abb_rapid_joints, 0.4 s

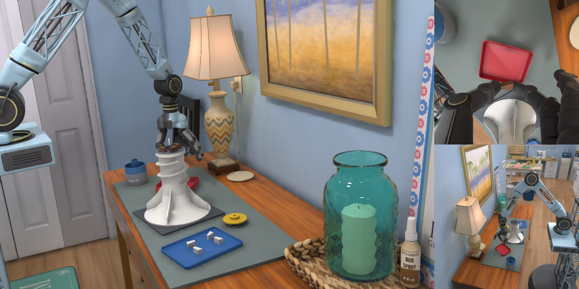R joints 7 36 11 117 -17 29 49, 632 -5 915, -1 -1 -100, 85 -53 0, 20, tips 0 -22 175, 30 95 176, 0 21 177, -30 95 176. Torso joints 561. Camera -22 -1596 1414, 45 85 -26, 87 -49 -8
MoveAbsJ [7.4,36.4,11.3,117.2,-17.2,28.6,49.3], vmax, fine, tool0;
g_MoveTo 19.9;
Set_thumb [0.0,-22.5,175.0];
Set_index [30.3,95.3,176.3];
Set_middle [0.0,20.7,177.2];
Set_ring [-30.3,94.7,176.1];
Set_torso [561.3];

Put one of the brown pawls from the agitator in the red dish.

MoveAbsJ [1.0,42.8,6.8,114.3,-15.0,23.8,59.3], vmax, fine, tool0;
g_MoveTo 5.1;
Set_thumb [0.0,-12.1,171.3];
Set_index [30.3,95.2,176.4];
Set_middle [0.0,4.8,170.9];
Set_ring [-30.3,94.3,176.3];
